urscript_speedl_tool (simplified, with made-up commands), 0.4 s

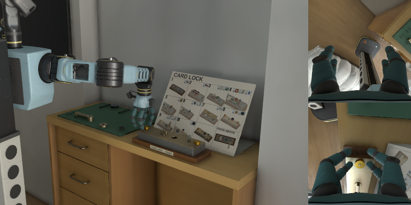R -47 539 1558, -5 100 3, 59 0 81, 35, tips 19 -26 131, 19 25 131, -19 25 131, -19 -25 131. L -719 356 1912, 0 100 0, 100 0 -8, 112, tips 19 66 131, 19 -66 131, -19 -66 131, -19 66 131. Base. Camera 613, 0 27 96, 100 0 0

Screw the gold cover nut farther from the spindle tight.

right: speedl(in_tool([-0.001, -0.002, 0.001, 0.00, 0.00, 0.00]), a=5)
right: rq_move(178)
right: set_thumb([0.000, 0.005, 0.000])
right: set_index([0.000, -0.006, 0.000])
right: set_middle([0.000, -0.006, 0.000])
right: set_ring([0.000, 0.006, 0.000])
left: speedl(in_tool([0.000, 0.000, 0.000, 0.00, 0.00, 0.00]), a=5)
left: rq_move(0)
left: set_thumb([0.000, 0.000, 0.000])
left: set_index([0.000, 0.000, 0.000])
left: set_middle([0.000, 0.000, 0.000])
left: set_ring([0.000, 0.000, 0.000])
set_base([0.000, 0.000, 0.000])
